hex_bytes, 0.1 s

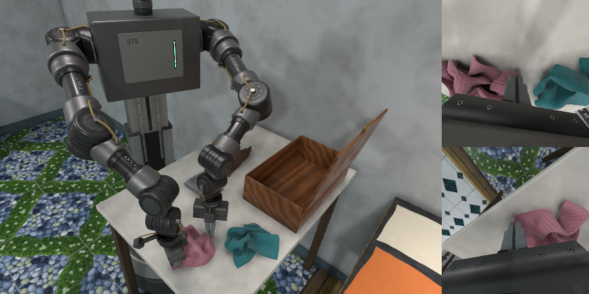R -106 792 516, 11 99 5, -45 0 90, 2. L -7 792 634, -1 99 -12, 99 0 -10, 4. Base. Camera 822, 2 57 82, 100 -4 0

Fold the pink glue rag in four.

8018357448598037AFFFF81C7FF74E7F07EC8C5FFF800800800
